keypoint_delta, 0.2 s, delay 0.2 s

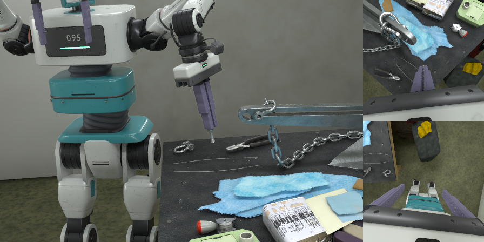R -354 272 1514, 0 100 0, -98 0 18, 128. L 38 462 1253, 16 99 -4, -63 7 -77, 4. Camera 626, -2 34 94, 100 7 0

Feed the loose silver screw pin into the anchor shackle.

R500500500 L517466506505499493521495488
